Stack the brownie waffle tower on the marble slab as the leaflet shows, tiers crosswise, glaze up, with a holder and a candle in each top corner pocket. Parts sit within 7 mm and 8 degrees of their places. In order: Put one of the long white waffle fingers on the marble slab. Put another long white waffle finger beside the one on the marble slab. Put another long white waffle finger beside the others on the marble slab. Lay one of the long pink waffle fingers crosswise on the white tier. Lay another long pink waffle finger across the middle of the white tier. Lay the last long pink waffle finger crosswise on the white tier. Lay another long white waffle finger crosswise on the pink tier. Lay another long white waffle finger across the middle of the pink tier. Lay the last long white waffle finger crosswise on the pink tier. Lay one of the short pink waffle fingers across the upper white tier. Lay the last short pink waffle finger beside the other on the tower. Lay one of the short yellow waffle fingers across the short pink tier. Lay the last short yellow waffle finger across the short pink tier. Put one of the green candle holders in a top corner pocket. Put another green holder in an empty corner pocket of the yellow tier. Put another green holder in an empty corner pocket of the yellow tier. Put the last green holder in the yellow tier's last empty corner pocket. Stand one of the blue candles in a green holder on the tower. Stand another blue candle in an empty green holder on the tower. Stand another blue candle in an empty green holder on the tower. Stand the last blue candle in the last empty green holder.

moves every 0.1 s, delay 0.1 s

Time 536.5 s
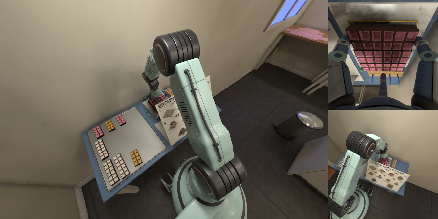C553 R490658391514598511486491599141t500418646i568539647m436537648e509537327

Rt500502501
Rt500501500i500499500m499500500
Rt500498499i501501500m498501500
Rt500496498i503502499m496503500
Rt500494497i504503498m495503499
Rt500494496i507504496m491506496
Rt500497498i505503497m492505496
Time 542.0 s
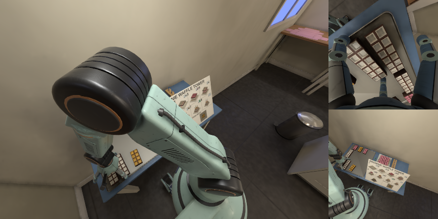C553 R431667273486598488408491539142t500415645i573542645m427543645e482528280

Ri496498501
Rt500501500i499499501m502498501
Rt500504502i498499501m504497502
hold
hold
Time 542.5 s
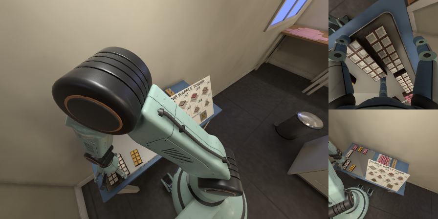C553 R431666273486598489408491539142t500415645i569540647m427542645e482528280

R500487500501498500500
R501473503501496500500
R506463514501491500500
R510460528501485499500
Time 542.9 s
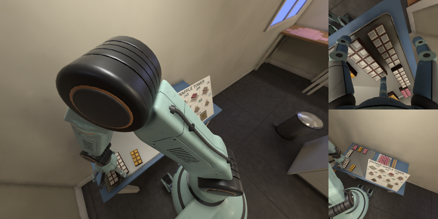C553 R432659274486598489407491534142t500416646i568539648m428542646e486525280

R514470542502481498500
R518484552502481498500
R520493557501481499500
R520498557501481499500
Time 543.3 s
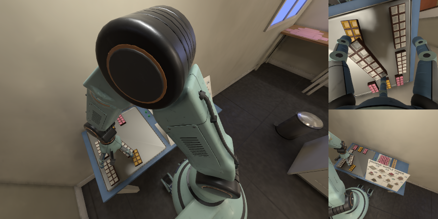C553 R439647293490599488401491507142t500417646i568539648m429542646e498518285

R521500558502480499500
R522501558502481498500
R522501557501481498500
R523501556501481499500t500502501i499499500m503497502
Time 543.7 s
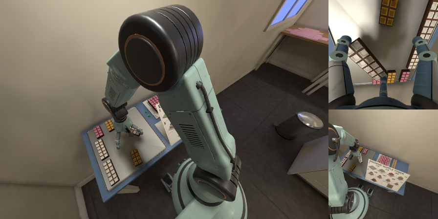C553 R448647318495599487403493478142t500417646i568539648m429542646e501520295

R524501556501481499500
R525501556501481499500
R526500555500481499500m502498501
R528501554500481499500
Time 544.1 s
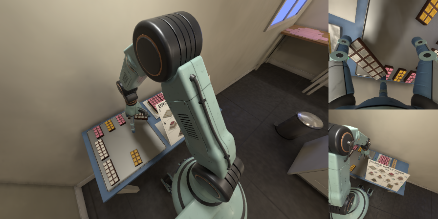C553 R459647343500599486413493451142t500417646i567538648m430541647e503524305

R530501554500480499500
R530500553500481499500
R531500552500481499500
R533501551499481499500
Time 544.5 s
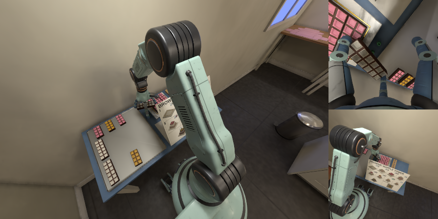C553 R472647366505599485431493428142t500417647i567538648m430541647e506530317

R534501549499481499500
R534502547499482499500
R527504536499486499500
R519507525500489500500
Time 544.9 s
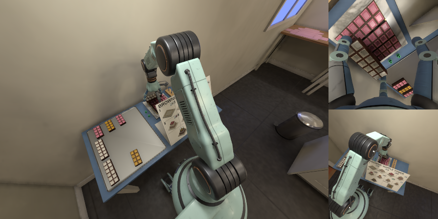C553 R487648387510598485454491412142t500417647i567538648m430541647e510538328

R509505513500494500500
hold
R500500500
R500500499501500500500t500503501m500498501
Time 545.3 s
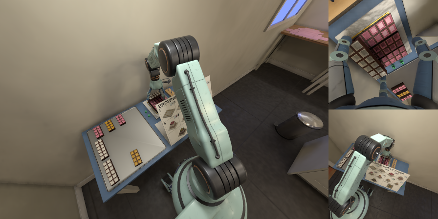C553 R490649392511598485461490409142t500417647i567538648m430541647e511542333

hold
R500500500m501498500
R500501500t500501500
R500506500
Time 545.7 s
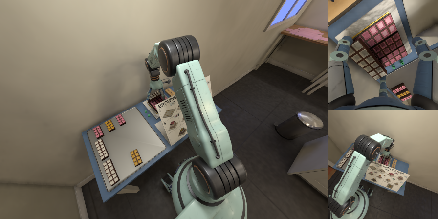C553 R490649392511598486461491409142t500419647i567538648m430540647e511542332

R499511501
R499510501
R500505500
R500502500
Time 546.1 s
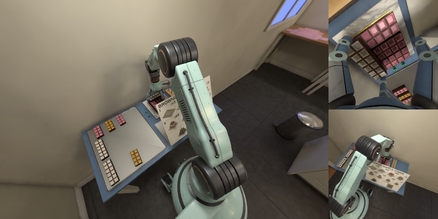C553 R490653392511598485461491409142t500418647i567538648m430540647e511544333

hold
R500500500
Rt500502501i499500500m502498501
Rm501499501
Rt500501500m500499500
Rt500499500i502501500m499501500
Rt500496498i504502499m497502499
Rt500494497i506503498m495503498
Rt500494496i507504496m495503496
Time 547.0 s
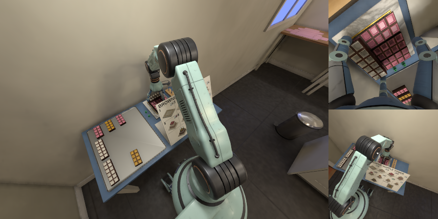C553 R490653392511598486461491409142t500417646i568539648m429541646e510544334

Ri506504496m496502497
Rt500499499
Ri503501498
Ri502501499
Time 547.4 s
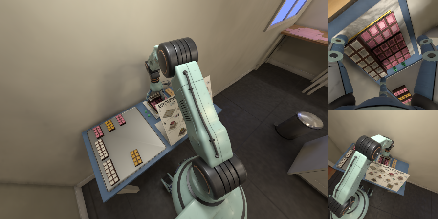C553 R490653392511598486461491409142t500411643i575543644m424544643e511544334

hold
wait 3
R499488499500502500500
R497477496501506499500
R485479483504515497500
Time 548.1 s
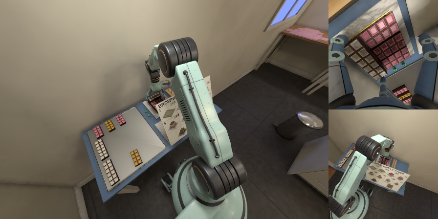C553 R490651392511598485459491409142t500412643i577544643m424544643e511543333

R472487470506525496500
R464494463506529496500
R463498461506530497500
R464500462507530497500
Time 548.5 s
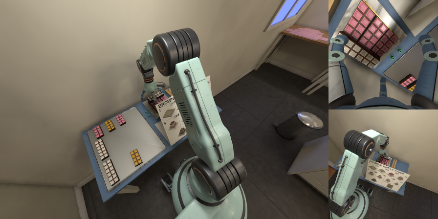C553 R479645381512599490432500427142t500412643i577544643m424544643e507535324

R464500462507530497500
R464500462506530498500
R464500462506530499500
R464500462507530499500
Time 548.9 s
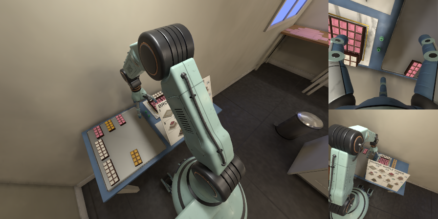C553 R463645364512599495407510465142t500412643i577544643m424544643e501530314

R464500462507530499500
R464500462506530500500
R464500461506531500500
R464500462507530501500
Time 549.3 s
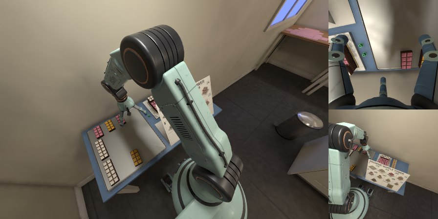C553 R447645347512599500401512511142t500412643i577544643m424544643e494529305

R464500462507530501500
R464500462507530501500
R463500461507531502500
R464503462507530503500
